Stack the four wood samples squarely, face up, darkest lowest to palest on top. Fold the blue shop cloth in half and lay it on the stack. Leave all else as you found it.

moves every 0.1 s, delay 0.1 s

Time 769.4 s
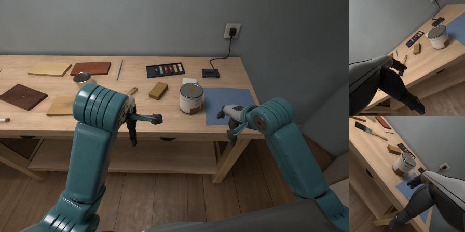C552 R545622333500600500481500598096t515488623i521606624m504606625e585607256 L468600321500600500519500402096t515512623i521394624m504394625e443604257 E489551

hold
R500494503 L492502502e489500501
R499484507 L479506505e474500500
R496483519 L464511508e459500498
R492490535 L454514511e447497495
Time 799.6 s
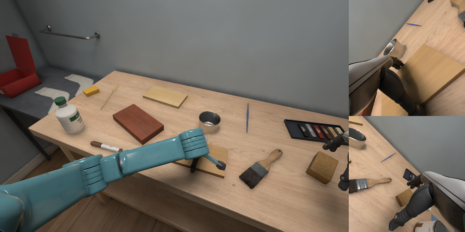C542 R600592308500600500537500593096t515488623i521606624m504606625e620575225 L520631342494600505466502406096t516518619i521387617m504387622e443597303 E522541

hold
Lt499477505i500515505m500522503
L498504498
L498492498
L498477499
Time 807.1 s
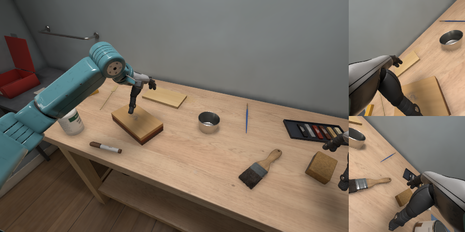C542 R600592308500600501537499593096t515488623i521606624m504606625e620575226 L470591374500600501463501407096t515534609i521373609m504373611e407571312 E522541

B548501457
B548500457
B540500464
B525500477
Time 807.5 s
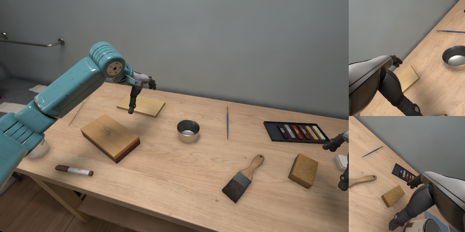C543 R600592308500600500537500593096t515488623i521606624m504606625e619575224 L470592374500600500463500407096t515534609i521373609m504373611e407571310 E522541

hold
hold
L490503506501499500500 B500500500
L483510519500499501500
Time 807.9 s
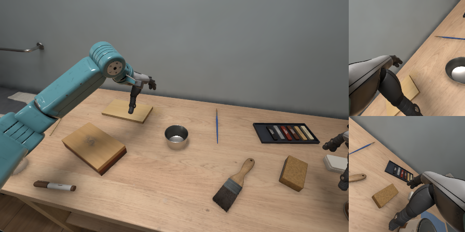C542 R600592308500600500537500593096t515488623i521606624m504606625e620575225 L470591374500600500463500407096t515534609i521373609m504373611e407571311 E522541

L476517531500498502500
L470518534501498502500
L466518534502497502500
L466519536502497503500
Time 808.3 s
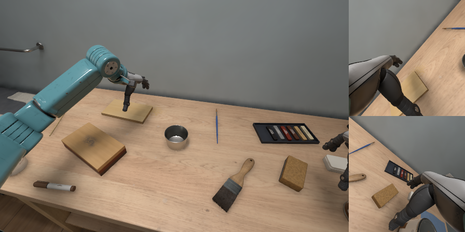C543 R600592308500600500537500593096t515488623i521606624m504606625e620575225 L460597385498600501465500406096t515534609i521373609m504373611e406571310 E522541

L467521537501497503500
L468522535501497502500
L474528528502498502500
L482533520502499502500
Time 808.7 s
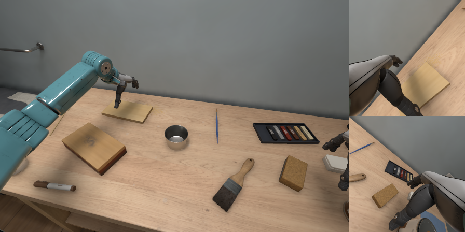C543 R600592308500600500537500593096t515488623i521606624m504606625e619575225 L445606400494600501469499405096t515534609i521373609m504373611e409570313 E522541

L490532511
L496525504
L500514501
hold
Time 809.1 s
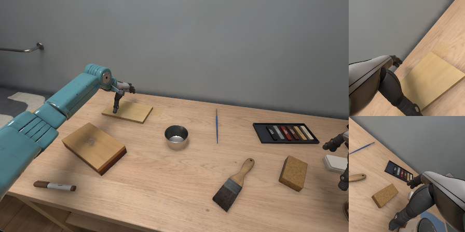C543 R600592308500600500537500593096t515488623i521606624m504606625e620575225 L440619406493600502470500405096t515534609i521373609m504373611e413573313 E522541

L500500500
hold
L500502500t500497502i500501501m500502502
L501510501i499500500m501500500
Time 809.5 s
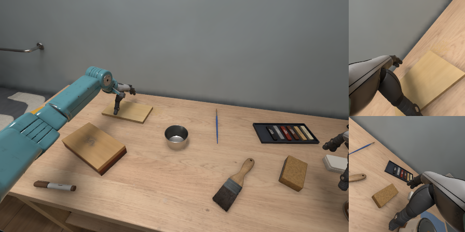C542 R600592308500600500537500593096t515488623i521606624m504606625e620575225 L440620406493600503470501405096t515534609i521373609m504373611e414574313 E522541

L501519502499499501500t501491506i499505503m500503501
L501522502t500498502i500503503m500503502
L501520501500500500500t500495503i500504502
L500518500t500487507i500509504m500506503
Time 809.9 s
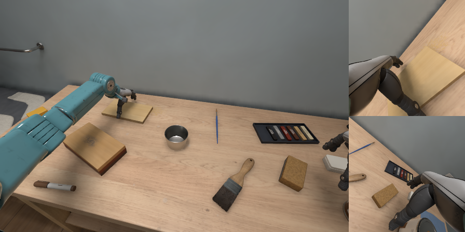C543 R600592308500600500537500593096t515488623i521606624m504606625e619575225 L440627406492600502471499404096t515528613i521377612m504376613e416575314 E522541

L500516500t500502499i501500500m500499500
L500509500t500497501i500503502m500502500
L500503500t500492503i500507504m500503501
Lt500506496i500497499m500499500
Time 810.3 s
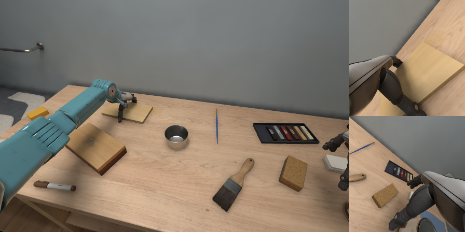C543 R600592308500600500537500593096t515488623i521606624m504606625e619575225 L440632407492600502470500404096t515523616i521381614m504378614e418577313 E522541

Lt500509495i500494498
Lt500512493i500492496
L500500499t500504498i500498499
L500499498t500499501i500504503m500502502
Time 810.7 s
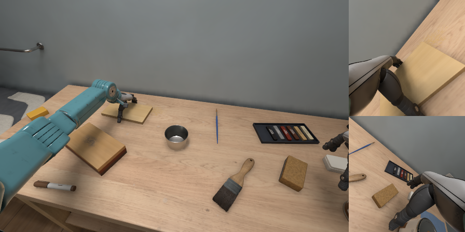C543 R600592308500600500537500593096t515488623i521606624m504606625e620575225 L440633406492600502470500404096t515531611i521376612m504377614e419577313 E522541

L499500498t500492505i500511507m500508506
Lt500488507i500513509m500511508
Lt500489506i500503502m500512508
Lt500494503i500497497m500514507
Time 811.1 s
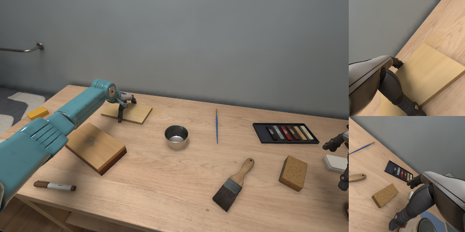C542 R600592308500600500537500593096t515488623i521606624m504606625e619575225 L441632406492600503470501404096t515524617i521384619m504382619e417577313 E522541

Lt501505497m500516505
Lt500509494m500517504
Lt500499500i500503502m500506501
Lt500485506i500511505m501508501
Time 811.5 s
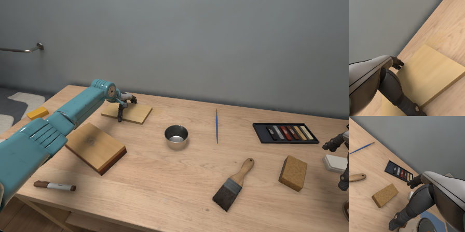C542 R600592308500600500537500593096t515488623i521606624m504606625e619575225 L441631407493600505470502405096t515528614i521381615m503387623e417577313 E522541

Lt501473509i499518507m501512502
Lt501474507i499517506m501515503
Lt501475506i499516505m500517503
hold
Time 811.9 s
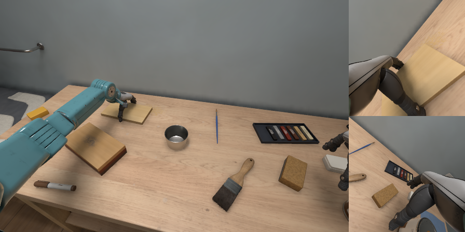C542 R600592308500600500537500593096t515488623i521606624m504606625e619575225 L440631407493600504470502405096t515518619i521387619m504387622e417577313 E522541

Lt501476505i499517505m500517503
hold
hold
L499491498
L499476498
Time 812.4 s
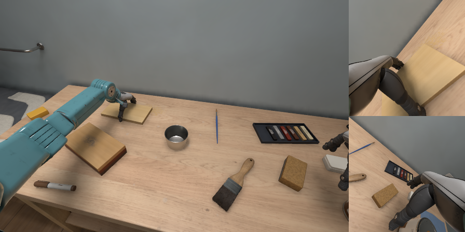C542 R600592308500600500537500593096t515488623i521606624m504606625e619575225 L440631407493600504470502405096t515517619i521387619m504388622e417577313 E522541

L499456499
L499446494500501500500t498476505i500516505
L495451481500503500500e470485492
L489463466499505500500
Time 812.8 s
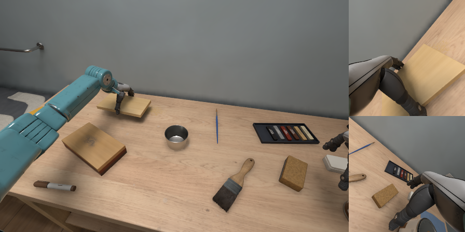C543 R600592308500600500537500593096t515488623i521606624m504606625e620575225 L440616405492600503470500405096t517518620i521388619m503388623e412573313 E522541

L484479454499506500500
L482491448500507499500t497476505
L483498445499508499500
L483499446499509500500
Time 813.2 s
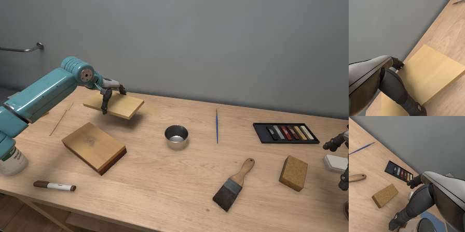C543 R600592308500600500537500593096t515488623i521606624m504606625e620575225 L434606387492600504462501407096t516518620i521388619m504388623e392568301 E522541

L483500449499508500500
L486500451499508500500
L487499451499508500500e486404476
L486499450499508499500
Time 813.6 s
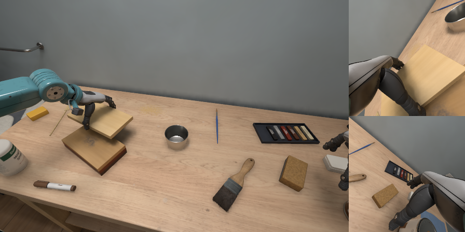C543 R600592308500600500537500593096t515488623i521606624m504606625e620575225 L427606365492600505451500413096t515518620i521387619m504388623e375545286 E522541

L486503459499505499500
L491509473499503499500
L496509487
L499504495
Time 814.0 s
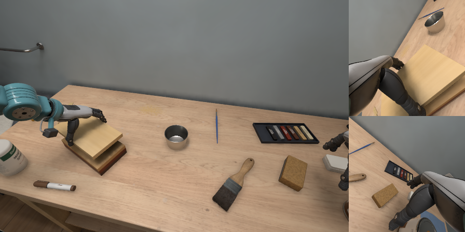C542 R600592308500600500537500593096t515488623i521606624m504606625e620575225 L422608349493600505444500417096t515518620i521387619m504388623e375520279 E522541

hold
hold
L500507501500501499500
L500515503500501498500
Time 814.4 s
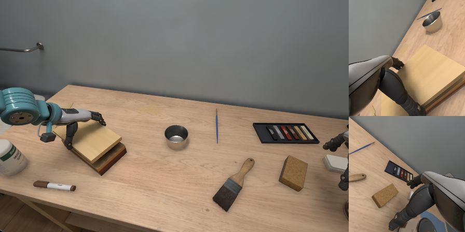C542 R600592308500600500537500593096t515488623i521606624m504606625e620575225 L422609347493600505444500417096t515518620i521387619m504388623e375520278 E522541

L500518503500500498500
L501516502500500498500
L501512500
L500509500
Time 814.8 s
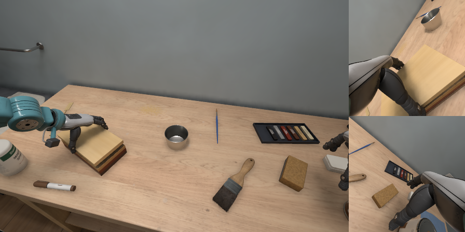C543 R600592308500600500537500593096t515488623i521606624m504606625e620575225 L422616349496600505443502418096t515518620i521387619m504388623e374526280 E522541

L500505500
hold
Lt498477505m501517503
hold
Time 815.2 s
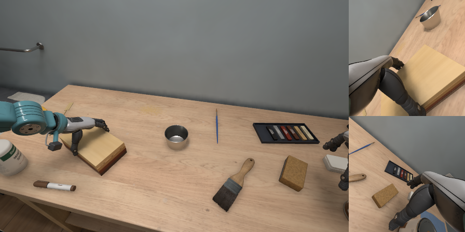C542 R600592308500600500537500593096t515488623i521606624m504606625e620575225 L422619349497600505443502418096t515518620i521387619m504388623e374529281 E522541

L500501500t500481505i500512504m501513503
Lt499494502i500504502m500504501
Lt500500499i500499500m500499500
Lt500501499i500499499m500499499
Lt500502499i500499499m500499499
Lt500502499i500498498m500498498
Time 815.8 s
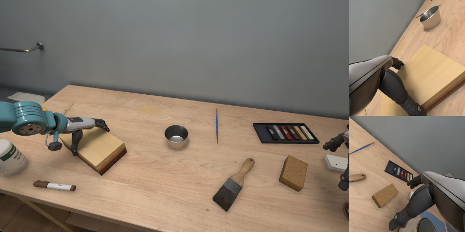C543 R600592308500600500537500593096t515488623i521606624m504606625e620575225 L422619349497600505443502418096t516520618i522385618m504386622e374529281 E522541

Lt500505497i500494495m500493494
Lt500507495i500492494m500492493
Lt499505497i500495497m500495496
Lt500503498i500499500
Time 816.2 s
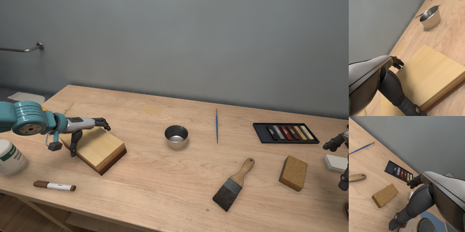C542 R600592308500600500537500593096t515488623i521606624m504606625e620575225 L422619349496600505443502418096t516526615i522378613m504379616e374529281 E522541

Li500502502
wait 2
L500485500t500495503i500504503m500506504
L502470500t500488507i500510507m500512508
L510459503500499500500i500512508m500512508
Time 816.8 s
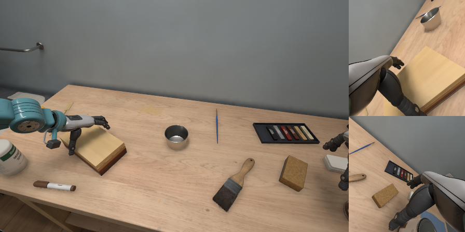C543 R600592308500600500537500593096t515488623i521606624m504606625e620575225 L422615349496600505443502418096t515525615i522381616m504382618e374527280 E522541

L521456506499497499500t500492505i500513507m500513505
L535464511499495499500t500496502i500514504m500513502
L544476514499494499500t500496502i500512503m500512501
L540486513499494499500t500492503i500508501m500511501
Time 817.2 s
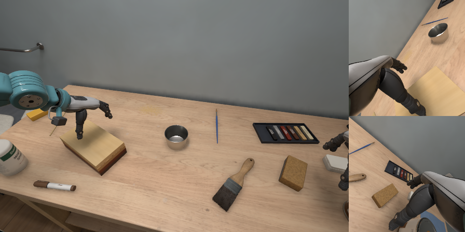C542 R600592308500600500537500593096t515488623i521606624m504606625e619575225 L433599352497600504448501415096t515515622i521399625m504399625e375522280 E522541

L531491511499494499500t500489502i500510500m500512500e505586518
L527494510499495499500t500489502i500510500m500505500e516581520
L531493511500495499500t500492500i500504500m500505500e528564526
L541492513499494499500t500491500i500503500
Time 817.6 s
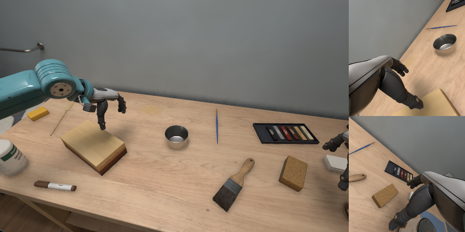C542 R600592308500600500537500593096t515488623i521606624m504606625e620575225 L447595357499600501455501411078t515503625i521411625m504410625e378554289 E522541

L544491514499494499500t500496501i500504500
L537492511499495500500t500499500i500501500
L524495507500497500500t500497500
L511498503t500499499i500499500
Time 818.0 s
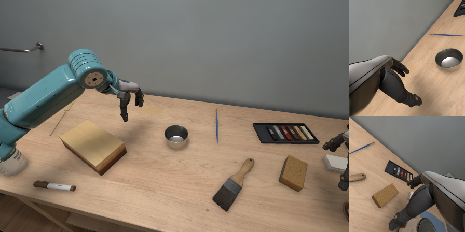C543 R600592308500600500537500593096t515488623i521606624m504606625e619575225 L463591362500600500462500407070t516498625i521413626m504412626e395570303 E522541

Lt500497500
Lt500496500i500504500m500502500
Lt500485500i499511500m500506499
L500500500t500499500i500501500m500501500 B500498499
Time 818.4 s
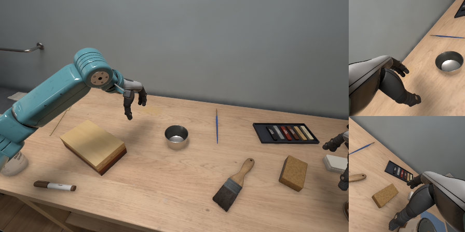C542 R600592308500600500537500593096t515488623i521606624m504606625e620575225 L465591362500600500462500407064t516493625i521415626m504414626e398571305 E522541

Li500496500m500498500 B501492496
B503483491
B504472485
Lt500501500 B505462479
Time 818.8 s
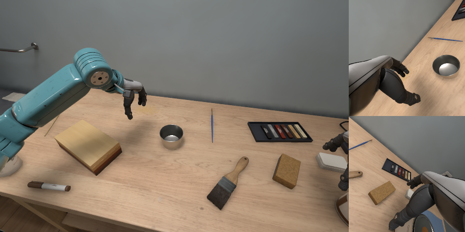C543 R601592308500600500537500593096t515488623i521606624m504606625e619575226 L465591362500600500462500407065t515493625i521414626m504413625e397571304 E522541

B507454475
B508447472
B508442469
B508438466
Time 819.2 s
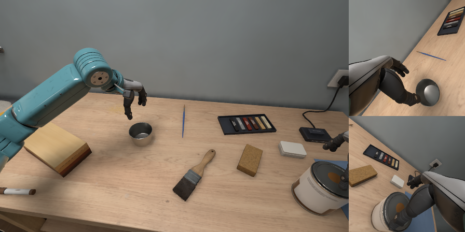C543 R600592308500600500537500593096t515488623i521606624m504606625e616575227 L465591362500600500462500407066t515494625i521413626m504413625e394571304 E522541

B508435464
B508434464
B508435465
B508438467
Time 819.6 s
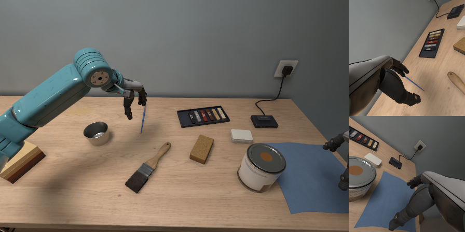C543 R600592308500600500537500593096t515488623i521606624m504606625e616575227 L465591362500600500462500407066t515494625i521413626m504413625e393571304 E522541

B507442469
B507448472
B506455475
L499500500 B505464480
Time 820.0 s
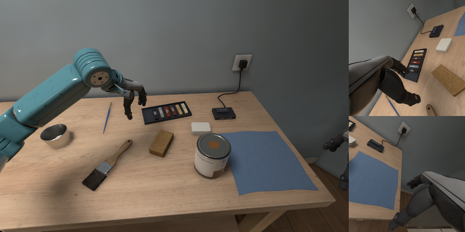C542 R600592308500600500537500593096t515488623i521606624m504606625e616575227 L465591362500600500462500407066t515494625i521413626m504413625e394571304 E522541

B504473485
B503483491
B501493496
hold
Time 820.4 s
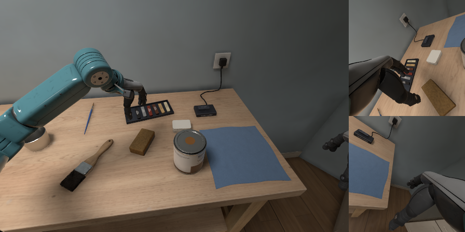C542 R600592308500600500537500593096t515488623i521606624m504606625e619575225 L465591362499600500462500407066t515494625i521413626m504413625e397571305 E522541

hold
hold
hold
hold
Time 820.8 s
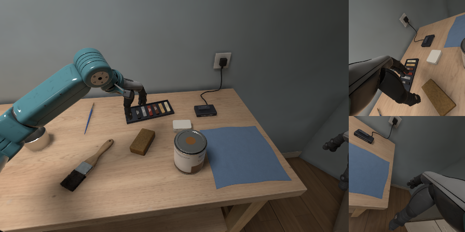C543 R600592308500600500537500593096t515488623i521606624m504606625e619575225 L465591362500600500462500407066t515494625i521413626m504413625e398571305 E522541

hold
E498501
E483503
E457507
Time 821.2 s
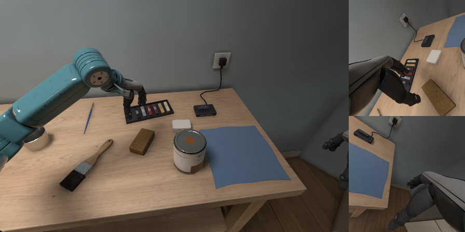C543 R600592308500600500537500593096t515488623i521606624m504606625e620575226 L464591362500600500463500407066t515494625i521413626m504413625e398571304 E521542

E431511
E420512
E433510
hold
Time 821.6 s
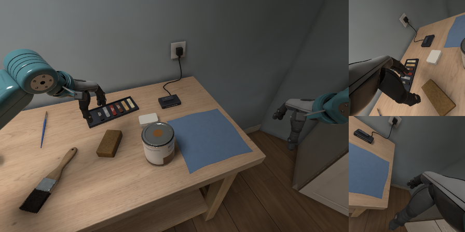C545 R574591334500600500510500600096t515488623i521606624m504606625e616574259 L429590348500600500490500401066t515494625i521413626m504413625e381570274 E506544

hold
hold
hold
hold
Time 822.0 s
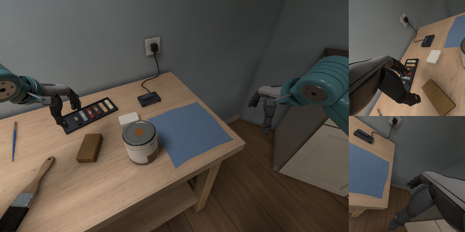C546 R563591341500600500500500600096t515488623i521606624m504606625e612573271 L418590341500600500500500400066t515494625i521413626m504413625e377570262 E500545

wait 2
R496502505500498500500t500505501i500495501m500495500 L514500502500497500500
R492505510500496500500t500510501i500490501m500489500 L529499504500495500500
R488508515500494500500t500511501i500488501m500488500 L542499507500493500500
R485509518500493500500t500513500i500488500m500488500 L549499508500491500500
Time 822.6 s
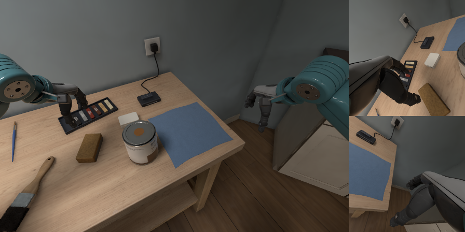C546 R561592343500600500496500600088t515495624i521597626m504599625e611574272 L426590342500600500505500400066t515494625i521413626m504413625e381572267 E500545

R482510521501492500500t500504500i500499500m500499500 L553498508501490500500
R481511523501491500500t500514501i500492501m500496500 L554498508501489500500
R481511523501491500500t500503500i500497500m500496500 L554499509500489500500
R481511523501491501500t500510500i500494500m500496500 L554499509500490500500
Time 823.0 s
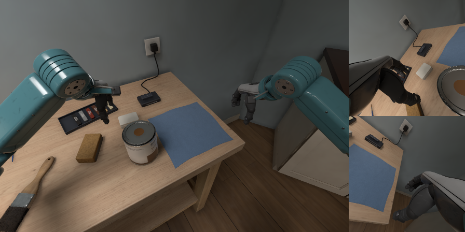C546 R553597353500600500484500599067t515508625i521588626m504592625e604576278 L448589345500600501520501402066t515494625i521413626m504413625e398576282 E500545

R480512523501490501500t500497499i500503499 L554499508501490500500
R480511523501490500500t500501500i500500499m500498500 L554499508501490500500
R480511523501491500500t500495500i500501500 L554500508500490500500e548487520
R481511523501491500500t500497500m500499500 L552504508500491500500e541478518
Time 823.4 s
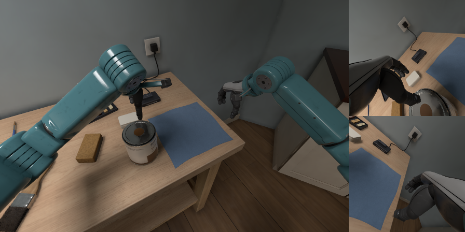C546 R545601363500600501470499595063t515509625i521587625m504588625e596576284 L471589349500600501535501406066t515494625i521413626m504413625e421576294 E500545

R481513522501491500500 L544515507501492500500e530479513
R482514521501492500500 L535526505501494500500e521485508
R485518517500493500500 L521535503500496499500e511497502
R489521513500495500500 L510539502e504509497
